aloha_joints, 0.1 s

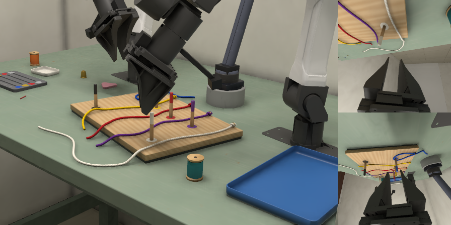R joints 16 -27 128 71 53 -77, 210 -186 117, -5 61 -79, -100 -9 0, 28. L joints 24 -6 118 32 86 -6, 378 147 108, 50 -31 -80, 52 85 0, 28. Camera 954 884 433, -61 -71 -34, -76 65 2
[0.423, -0.099, 2.056, 0.553, 1.493, -0.098, 0.37, 0.271, -0.474, 2.241, 1.231, 0.920, -1.338, 0.38]

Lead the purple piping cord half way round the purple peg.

[0.516, 0.022, 1.968, 0.555, 1.620, 0.090, 0.37, 0.131, -0.399, 2.133, 1.265, 0.906, -1.340, 0.38]
